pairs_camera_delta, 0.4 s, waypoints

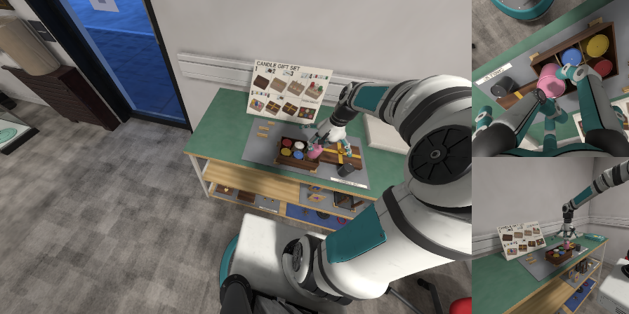R 358 -43 681, -2 56 83, 13 -82 55, 101, tips 0 28 106, 28 -11 147, 69 95 129, -18 23 147, -112 -36 129. Base. Camera 697, 0 -56 -83

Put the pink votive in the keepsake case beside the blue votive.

position x=+6 y=+4 z=+3 rotation rx=+0.0 ry=+0.2 rz=-0.7 grip=-15 thumb thumb_x=+0 thumb_y=+0 thumb_z=-1 index index_x=-10 index_y=+6 index_z=-5 middle middle_x=+0 middle_y=+0 middle_z=+0 ring ring_x=+8 ring_y=-8 ring_z=-4 little little_x=+0 little_y=+0 little_z=+0
